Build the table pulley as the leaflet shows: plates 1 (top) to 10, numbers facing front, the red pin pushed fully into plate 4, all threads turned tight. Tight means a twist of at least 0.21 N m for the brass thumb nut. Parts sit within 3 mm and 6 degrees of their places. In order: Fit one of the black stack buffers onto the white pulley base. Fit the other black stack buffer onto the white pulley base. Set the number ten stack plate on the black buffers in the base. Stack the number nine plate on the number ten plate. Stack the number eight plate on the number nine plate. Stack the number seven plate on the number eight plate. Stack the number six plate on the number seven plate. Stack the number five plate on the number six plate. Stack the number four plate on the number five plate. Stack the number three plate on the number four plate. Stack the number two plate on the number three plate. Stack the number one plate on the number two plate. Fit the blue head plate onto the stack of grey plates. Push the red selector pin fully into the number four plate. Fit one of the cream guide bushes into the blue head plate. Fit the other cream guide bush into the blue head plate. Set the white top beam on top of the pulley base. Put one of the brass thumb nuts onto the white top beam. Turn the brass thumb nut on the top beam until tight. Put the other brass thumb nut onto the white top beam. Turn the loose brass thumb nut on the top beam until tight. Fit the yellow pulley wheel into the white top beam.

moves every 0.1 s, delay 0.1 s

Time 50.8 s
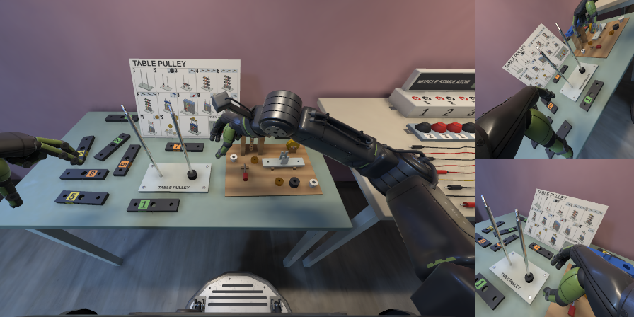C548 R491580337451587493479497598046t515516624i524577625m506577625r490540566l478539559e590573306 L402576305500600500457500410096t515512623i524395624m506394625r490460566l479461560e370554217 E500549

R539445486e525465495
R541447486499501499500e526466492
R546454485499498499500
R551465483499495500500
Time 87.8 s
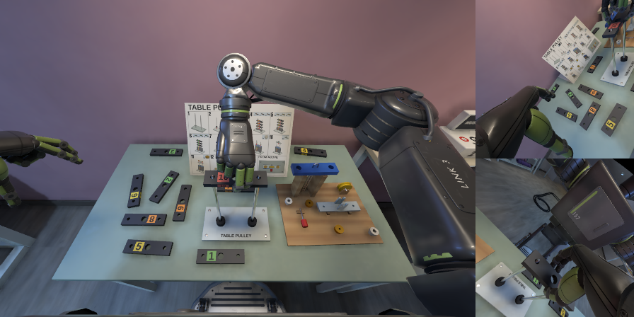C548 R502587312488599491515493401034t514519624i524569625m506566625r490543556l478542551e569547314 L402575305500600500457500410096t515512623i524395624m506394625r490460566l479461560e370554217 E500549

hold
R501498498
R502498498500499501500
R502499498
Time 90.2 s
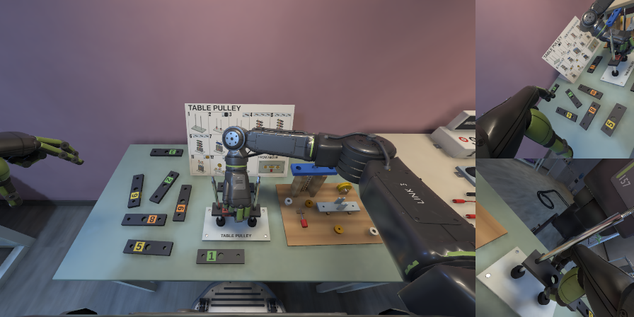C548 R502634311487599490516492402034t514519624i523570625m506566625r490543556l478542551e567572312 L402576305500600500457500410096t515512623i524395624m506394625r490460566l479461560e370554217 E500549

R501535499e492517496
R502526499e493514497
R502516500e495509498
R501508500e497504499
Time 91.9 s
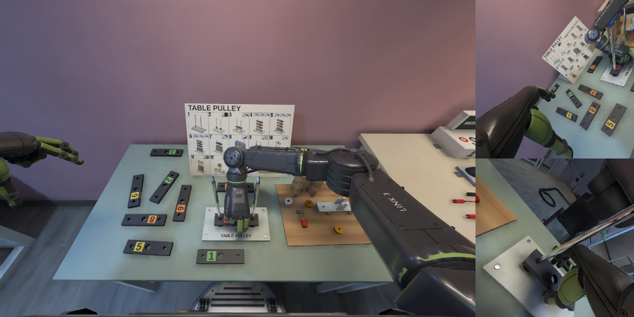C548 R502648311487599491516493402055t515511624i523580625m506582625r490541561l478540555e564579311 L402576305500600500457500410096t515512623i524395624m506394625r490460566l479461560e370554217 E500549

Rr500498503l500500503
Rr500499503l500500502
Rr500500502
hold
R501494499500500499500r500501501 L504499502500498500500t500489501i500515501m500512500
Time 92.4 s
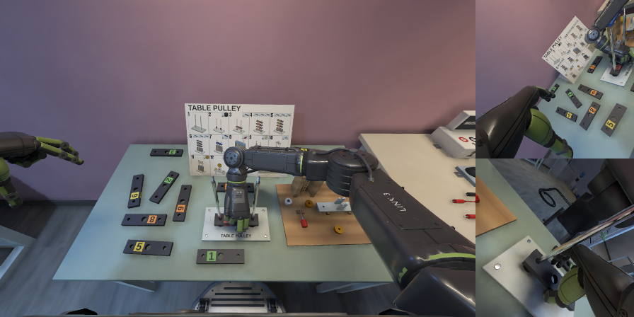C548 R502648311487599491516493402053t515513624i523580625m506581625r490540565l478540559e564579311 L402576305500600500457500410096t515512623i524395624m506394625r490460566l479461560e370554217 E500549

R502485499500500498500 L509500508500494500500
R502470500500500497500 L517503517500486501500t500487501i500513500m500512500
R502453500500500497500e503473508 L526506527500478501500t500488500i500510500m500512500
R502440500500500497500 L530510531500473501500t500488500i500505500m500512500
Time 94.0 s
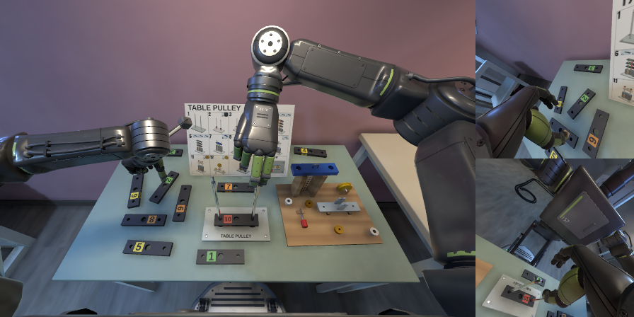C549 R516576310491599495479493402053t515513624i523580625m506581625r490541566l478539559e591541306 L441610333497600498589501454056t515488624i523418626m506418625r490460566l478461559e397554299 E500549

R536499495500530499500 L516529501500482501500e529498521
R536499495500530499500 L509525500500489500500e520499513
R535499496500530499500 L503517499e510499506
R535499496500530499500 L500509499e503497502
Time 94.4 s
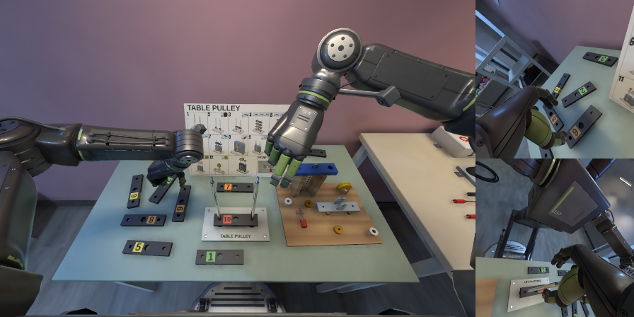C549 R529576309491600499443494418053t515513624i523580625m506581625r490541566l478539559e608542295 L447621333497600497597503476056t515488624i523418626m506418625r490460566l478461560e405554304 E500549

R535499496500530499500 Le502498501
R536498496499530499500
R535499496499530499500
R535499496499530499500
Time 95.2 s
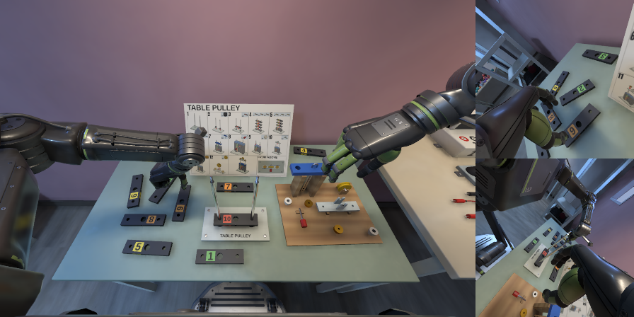C548 R562576306496600503400496502053t515513624i523580625m506581625r490541566l478539559e634548249 L447623334497600497597502476056t515488624i523418626m506418625r490460566l478461560e406552305 E500549

R535499497499530499500
R535498496499530500500
R535498496499530500500
R534499496499530499500
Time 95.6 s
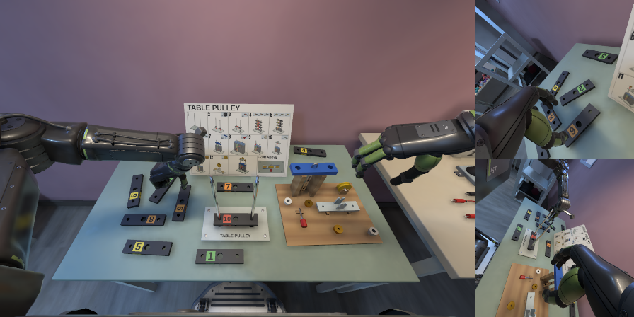C548 R578575305498600503411497546053t515513624i523580625m506581625r490541566l478539559e635552231 L447623334497600497597502476056t515488624i523418626m506418625r490460566l478461560e406553306 E500549

R534499496499530499500e495510471
R534498496498529500500
R533498497499528500500 L499500499
R527499497499524499500
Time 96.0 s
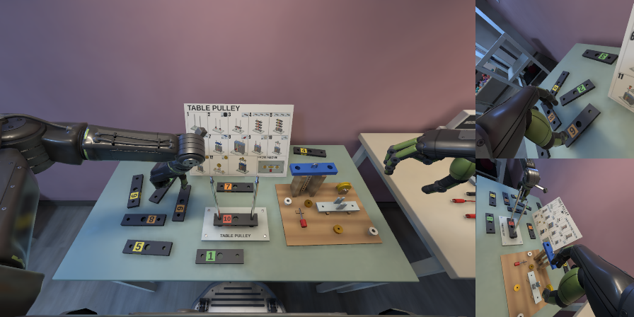C548 R592576304499600501435499576053t515513624i523580625m506581625r490541566l478539559e633556221 L447623334497600497597502476056t515488624i523418626m506418625r490460566l478461560e406553306 E500549

R517498498499516499500
R509498499500509500500
R503499499
R500499499
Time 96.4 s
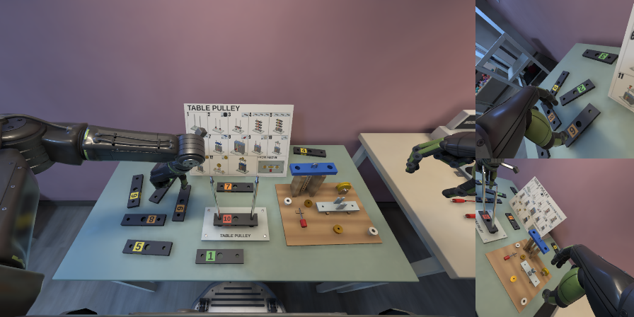C548 R601576304499600500458500591053t515513624i523580625m506581625r490541566l478539559e632556216 L447624334497600497597502476056t515488624i523418626m506418625r490460566l478461560e406553306 E500549

hold
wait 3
R497498499 L498499499
hold
hold
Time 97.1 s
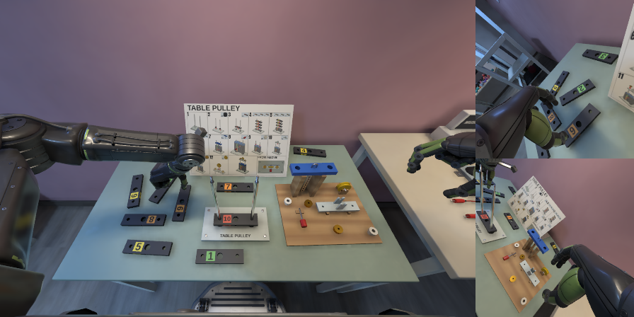C548 R601575303499600500458499591053t515513624i523580625m506581625r490541566l478539559e632556215 L447624334497600497597502476056t515488624i523418626m506418625r490460566l478461560e406553306 E500549

L499500500
hold
hold
L498502501
L497506503
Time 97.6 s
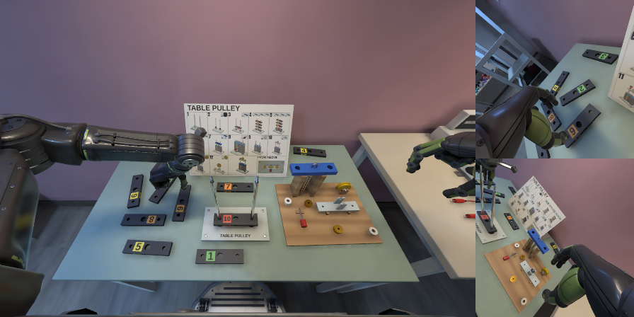C548 R601575303499600500458499591053t515513624i523580625m506581625r490541566l478539559e632556215 L447624334497600497597502476056t515488624i523418626m506418625r490460566l478461560e406553306 E500549

L497515503
L498523503
L498529502
L499532500
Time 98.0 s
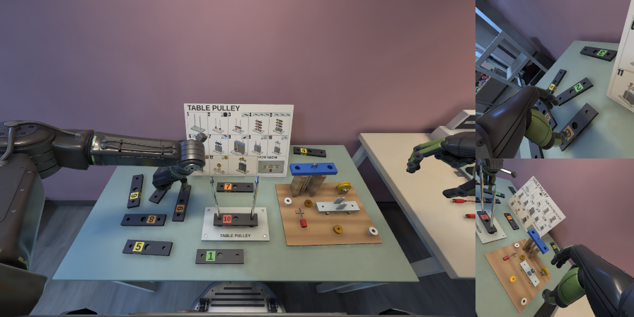C548 R601575303500600501458499591053t515513624i523580625m506581625r490541566l478539559e632556216 L446632336497600497597502476056t515488624i523418626m506418625r490460566l478461560e407556306 E500549

L499532499
L499529499
L499521499e505510501
L500513499e504505501
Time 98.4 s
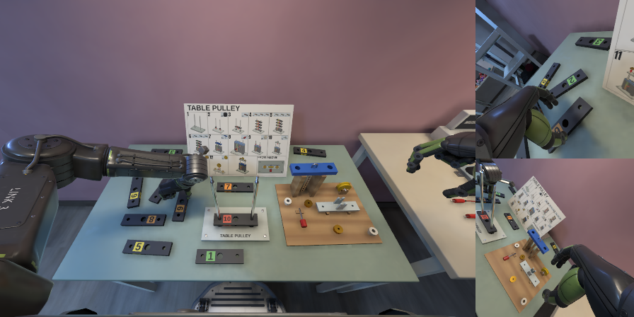C548 R601575303500600500458499591053t515513624i523580625m506581625r490541566l478539559e632556215 L446646336497600497597502476056t515488624i523418626m506418625r490460566l478461560e410565306 E500549

L500505499e503502501
L499501499
hold
hold
L500503500
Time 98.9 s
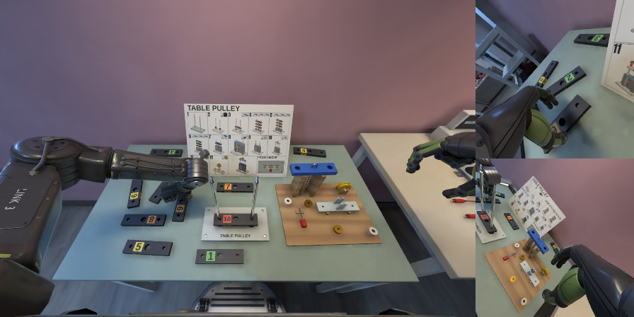C548 R601576303500600500458499591053t515513624i523580625m506581625r490541566l478539559e632556215 L446648336497600497597502476056t515488624i523418626m506418625r490460566l478461560e410566306 E500549

L500508499
L499513499
L499515499
L499512499
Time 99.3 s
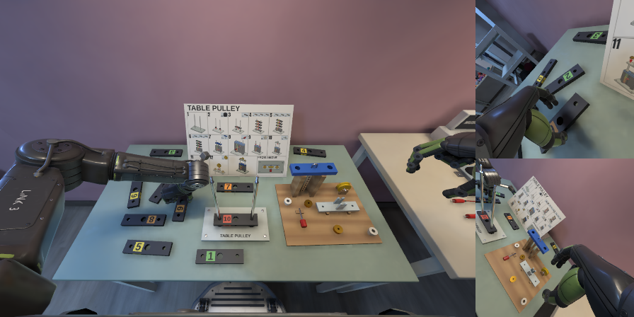C548 R601576303500600500458499591053t515513624i523580625m506581625r490541566l478539559e632556215 L446652336497600497597502476056t515488624i523418626m506418625r490460566l478461560e411569306 E500549

L499507499
L499503500
hold
hold
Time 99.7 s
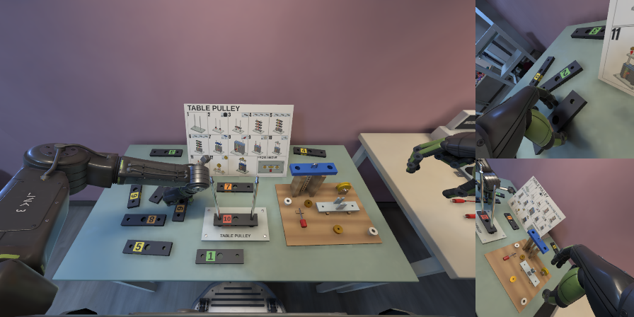C548 R601576303500600501458499591053t515513624i523580625m506581625r490541566l478539559e632556216 L446655336497600497597502476056t514488624i523418626m506418625r490460566l478461560e412570306 E500549

Lt501495500i500505500m500505500
R499499500
L500501499
Lt500495500i500505500m500504500
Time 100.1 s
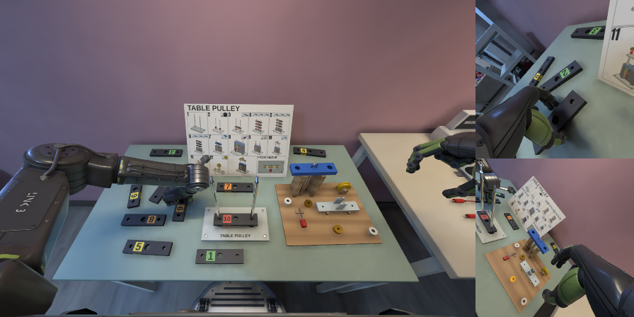C548 R601576304500600501458499591053t515513624i523580625m506581625r490541566l478539559e632556216 L446655336497600497597502476050t515486624i523422626m506422625r490460566l478461560e412570306 E500549

Li500505500m500504500
Lt500496500i500505500m500504500
Lt500501500i500506500m500504500
Lm500504500
Li500501499m500504500
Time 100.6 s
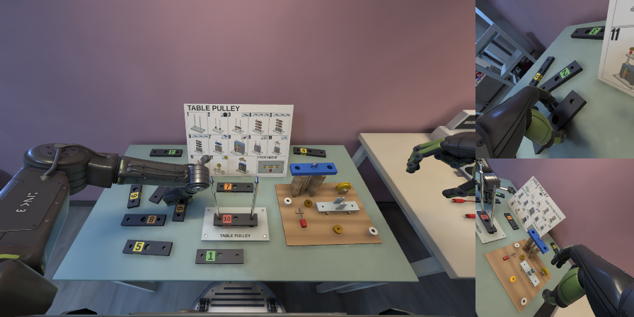C548 R601576304500600501458499591053t515513624i523580625m506581625r490541566l478539559e632556216 L446655336497600498597502476044t514485624i523426626m506427625r490460566l478461560e412570306 E500549

Lm500504500
Lm500504500
Lm500501500
Lt501488499i500505500m500504499r500500499l501500499
Lt502477496i499510499m500509497r500500497l501500497
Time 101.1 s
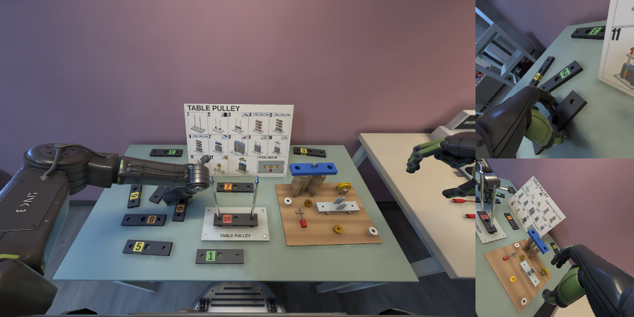C548 R601576304500600501458499591053t515513624i523580625m506581625r490541566l478539559e632556216 L446655336497600497597502476043t514485624i524426625m506431625r490460566l478461559e412570306 E500549

Lt503468492i499514497m500513495
Li499513497r500500497
Lt502471492i499516496m499515494r500500497l501499497
Lm499516494
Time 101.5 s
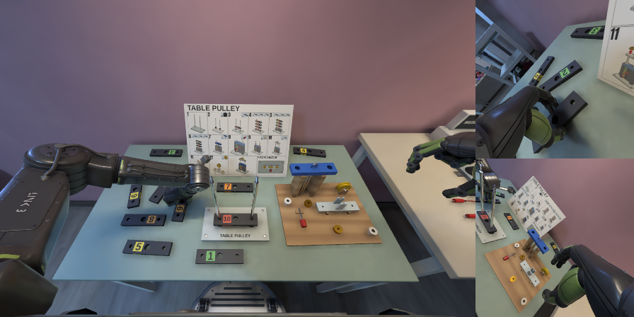C548 R601576304499600501458499591053t515513624i523580625m506581625r490541566l478539559e632556216 L446655336497600497597502476035t515480624i524429625m506432625r490460562l479461556e412570306 E500549

Lr500500497
Lr500500497l500500498
hold
Lt502471492r500499497l500500498
hold
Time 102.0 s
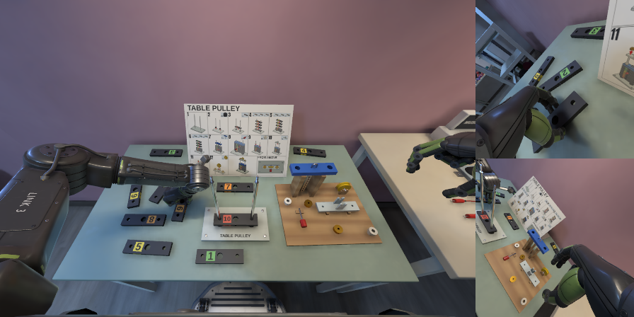C548 R601576304500600501458499591053t515513624i523580625m506581625r490541566l478539559e632556216 L446655336498600497597502476035t515480624i524429625m506433625r491460558l479460552e412570306 E500549

hold
Lm500515494r499499499l500499499
hold
hold
L499496499r500498499l500499499
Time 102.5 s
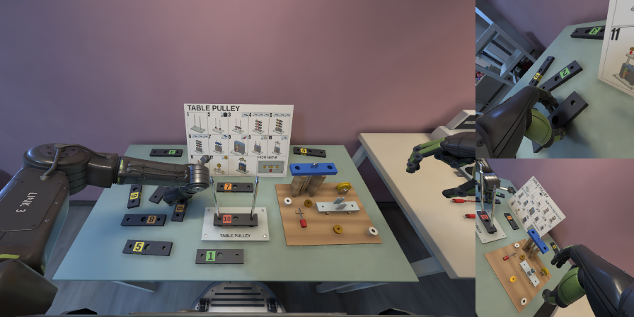C548 R601576304500600501458499591053t515513624i523580625m506581625r490541566l478539559e632556216 L446655336498600497597502476035t515480624i524429625m507433625r490459557l479459551e411570306 E500549

L498489499
L497474502500503500500
L495459503500506500500e488473499
L494446504500512500500e483465496
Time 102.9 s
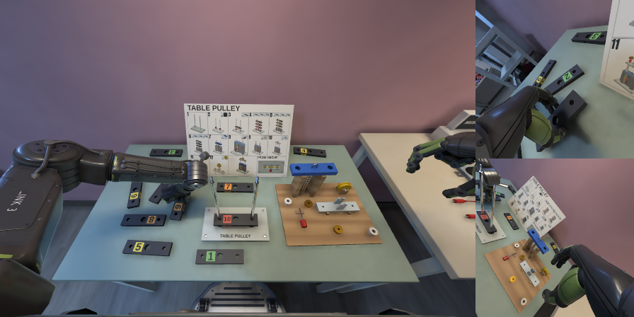C549 R601576303500600500458499591053t515513624i523580625m506581625r490541566l478539559e632556215 L445648336497600497596502473035t514480624i525430625m507432625r490457556l478458551e410568306 E500549

L496439503500517501500e481462493
Re500500501 L506438498500522501500e486462493
L519441492500526500500e493464495
L529444486500528500500t504470492e499466497
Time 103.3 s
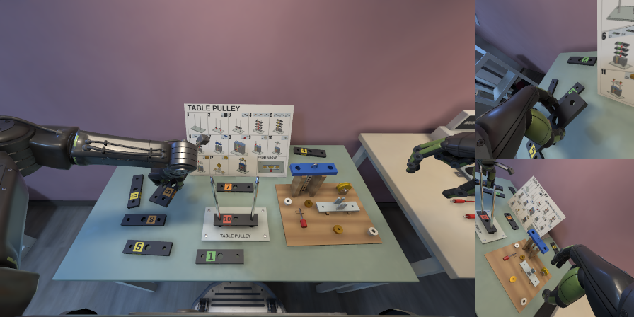C548 R601576303500600500458499591053t515513624i523580625m506581625r490541566l478539559e632556215 L448620336496600498582503443035t514480624i525430625m507432625r490457556l478458551e402548303 E500549

L534444483500529501500e505467499
L537445483500530501500e507467499
L538447484500530500500e509468498
L539449484500530500500e511470498
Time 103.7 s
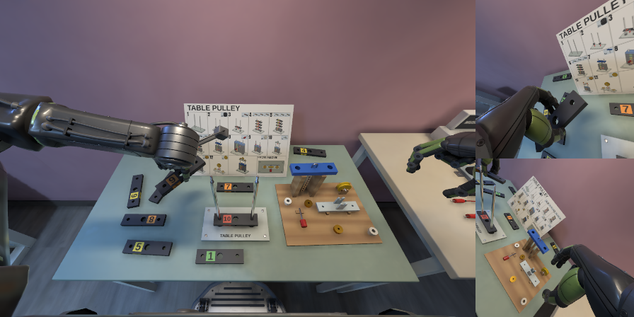C548 R601575303499600500458499591053t515513624i523580625m506581625r490541566l478539559e632556216 L464597329494600501549504413035t515480624i525430625m507432625r490457556l478458551e405534302 E500549

L540451484500530500500e511471497
L541456481500530500500e513474498
L543463478500529500500e516479501
L541478475500526499500e520486504
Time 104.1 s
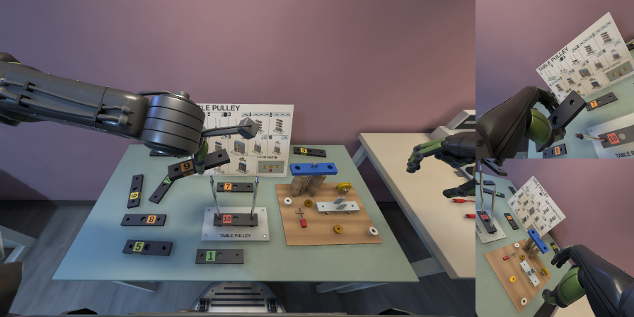C548 R601575303500600500458499591053t515513624i523580625m506581625r490541566l478539559e632556216 L480580322494600504512504401035t515480624i525430625m507432625r490457556l478458551e409525302 E500549

L537493475500522499500e522493507
L525501482500514499500e517498507
L511504491500507499500e510501504
L502503497
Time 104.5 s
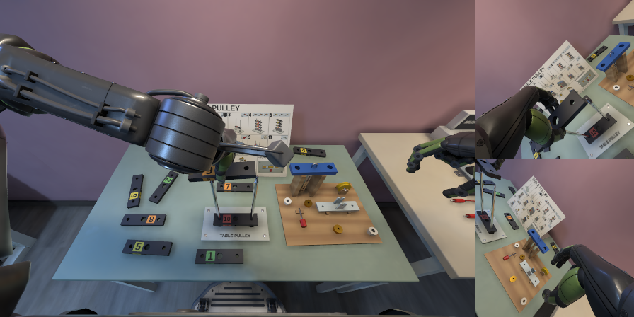C548 R600575303499600500458499591053t515513624i523580625m506581625r490541566l478539559e632556216 L494578314496600505484505401035t515480624i525430625m507432625r490457556l478458551e417521304 E500549

L499500499
hold
hold
L502495499502499506500
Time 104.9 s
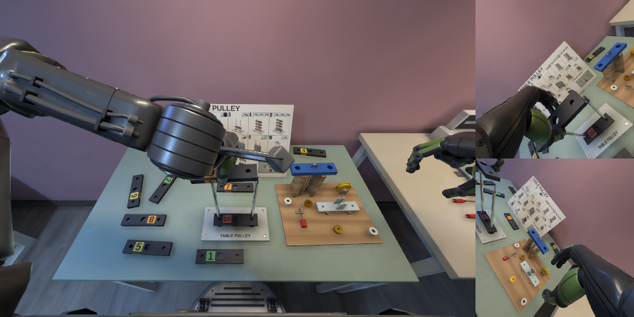C548 R600575303500600501458499591053t515513624i523580625m506581625r490541566l478539559e632556216 L494579314496600505483505402035t515480624i525430625m507432625r490457556l478458551e418522305 E500549

L506494499503498510500
L513497501503499508500
L516503502
L510509501
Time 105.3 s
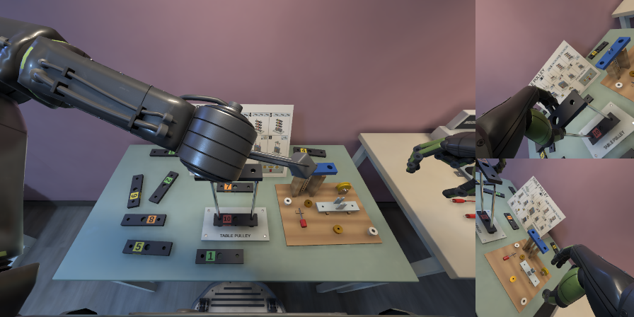C548 R600576304499600500458499591053t515513624i523580625m506581625r490541566l478539559e632556216 L499579314486599509484506401035t515480624i525430625m507432625r490457556l478458551e429518307 E500549

L503514500500499500500
L499515499
L499511499
L499505499
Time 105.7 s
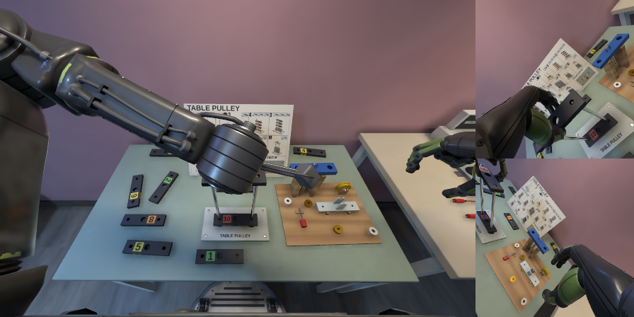C548 R600575303500600500458499591053t515513624i523580625m506581625r490541566l478539559e632556216 L500585314485599509485506401035t515480624i525430625m507432625r490457556l478458551e432522309 E500549

hold
R499499499
hold
hold
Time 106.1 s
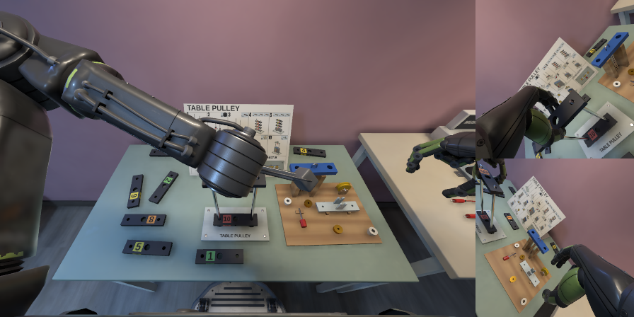C548 R600576304500600501458499591053t515513624i523580625m506581625r490541566l478539559e632556216 L500586315486599509485506401035t515480624i525430625m507432625r490457556l478458551e432522309 E500549

hold
L499498498500501500500
L499498498501501500500t504470491
L499499499
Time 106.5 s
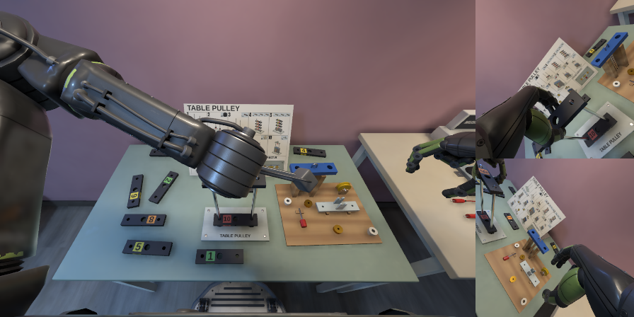C548 R600576304500600500458499591053t515513624i523580625m506581625r490541566l478539559e632556216 L500586314486599509484507402035t515480624i525430625m507432625r490457556l478458551e432522309 E500549

L499501499
L499502499
L499502499
hold
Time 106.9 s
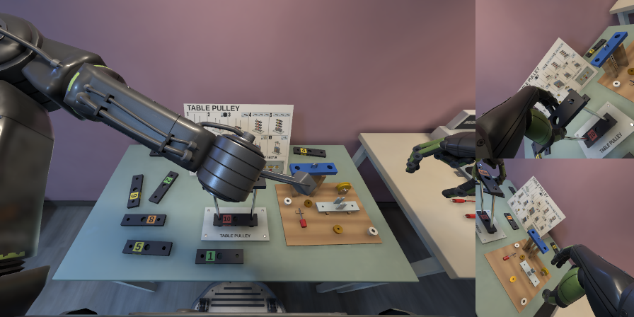C548 R600576304500600500458499591053t515513624i523580625m506581625r490541566l478539559e632556216 L500587314486598510484507402035t516480624i525430625m507433625r490457556l478458551e433523310 E500549

hold
hold
L499496499499502498500
L498495500498503497500
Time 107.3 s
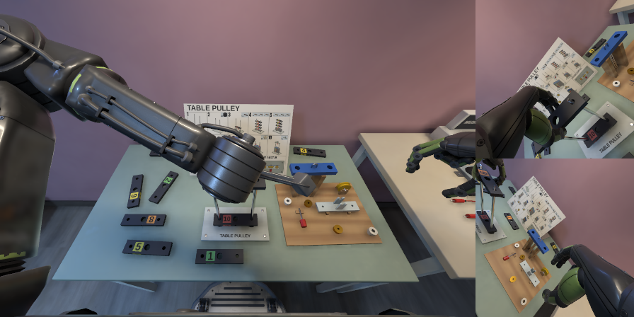C548 R600576304499600500458499591053t515513624i523580625m506581625r490541566l478539559e632556216 L500587314487599509483507402035t517480624i525430625m507433625r490457556l478458551e432523310 E500549

L498497500499502497500
L499499499
L500500499t501470492
L500500499
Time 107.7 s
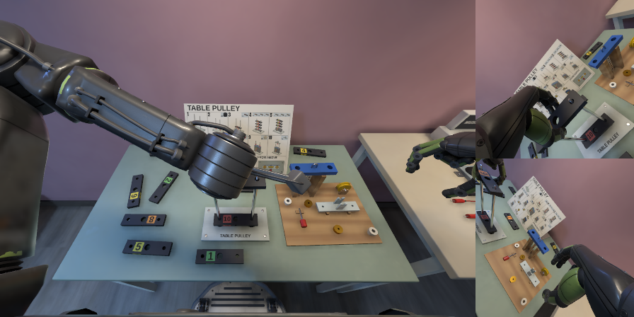C548 R600576304500600501458499591053t515513624i523580625m506581625r490541566l478539559e632556216 L500588314489599508481506402035t517480624i525430625m507433625r490457556l478458551e430524310 E500549

hold
hold
hold
hold
L499503499
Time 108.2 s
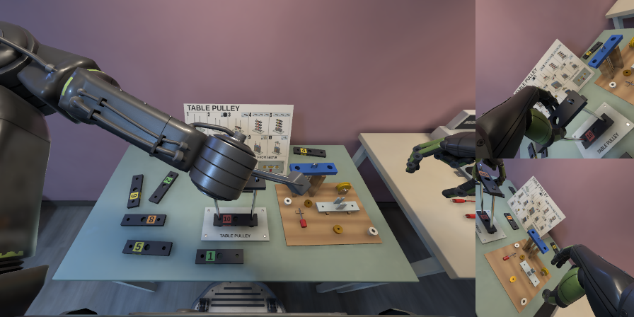C548 R600576303500600500458499591053t515513624i523580625m506581625r490541566l478539559e632556216 L500588314489599509481506402035t516480625i525430625m507433625r490457556l478458551e430524310 E500549

L499511499500499501500e506503503
L498523499e510510505
L499533499500500501500e511519508
L499539499500500501500e512524509
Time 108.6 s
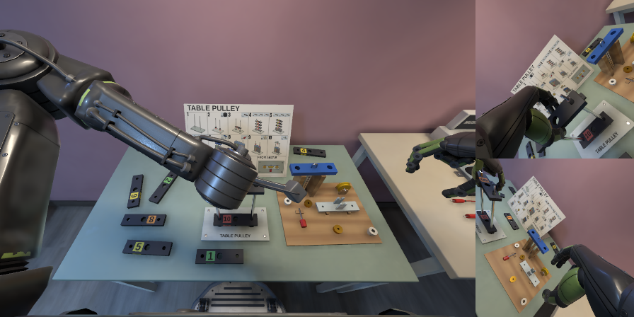C548 R600576304500600501458499591053t515513624i523580625m506581625r490541566l478539559e632556216 L500598315488599508482506402035t516480625i525430625m507433625r490457556l478458551e433529312 E500549

L499540499e513525508
L499542499e513527507
L499542498e512529506
L499541498e510529505
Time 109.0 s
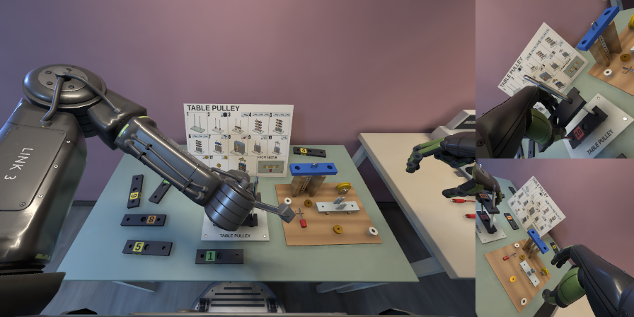C548 R600576303500600500458499591053t515513624i523580625m506581625r490541566l478539559e632556216 L500617315487599509482506402034t516480625i524430625m507433625r490457556l478458551e437541315 E500549

L499542498e505537504
L499541498e498548501
L499538499e493552497
L499532498e492545495
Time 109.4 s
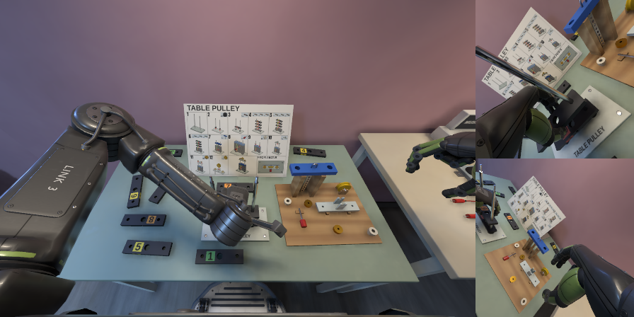C548 R600575303500600500458499591053t515513624i523580625m506581625r490541566l478539559e632556215 L500633315487599509483506402034t516480625i524430625m507433625r490457556l478458551e438554316 E500549

L500523498e493534494
L500514499e494523495
L500506499t500471491i498514497e495513497
hold
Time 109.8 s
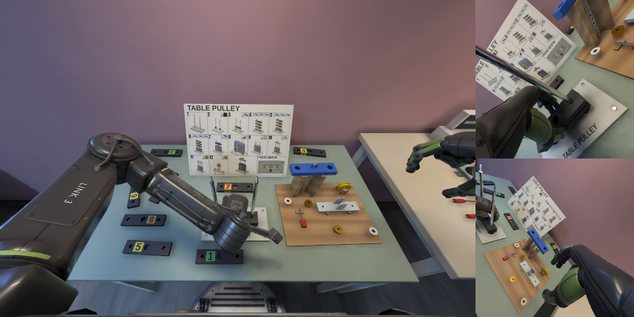C548 R600575304500600501458499591053t515513624i523580625m506581625r490541566l478539559e632556215 L500643315487599508483506402034t516480625i524430625m507433625r490457556l478458551e435570313 E500549

L499498499500500499500
hold
hold
L499498499t500485497i499507498m499508497
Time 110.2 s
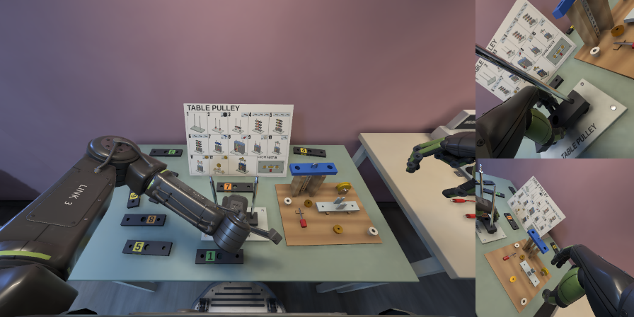C548 R600575303500600500458499591053t515513624i523580625m506581625r490541566l478539559e632556216 L500643315487599508483506402034t516480624i524429625m507432625r490457556l478458551e435572313 E500549

Lt500501500i500501500m500501500
Lt500502500i500498500m500498500
Lt500504500i500496500m500496500
Lt500508500i500490500m500488500r500501502l500501501
